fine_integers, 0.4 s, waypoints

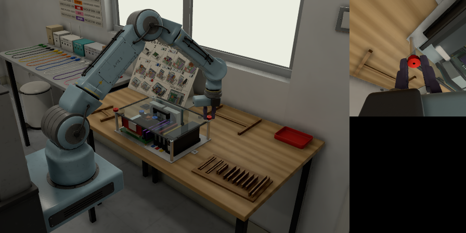R 617 -133 115, 0 0 -100, -83 57 0, 21. Base. Camera -358 -864 742, 64 61 -46, 69 -72 0
61704,-13266,11454,14639,-27769,-19,2149,0,0,0

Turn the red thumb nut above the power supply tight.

62331,-12200,11573,24937,-19163,-27,3649,-1,0,0
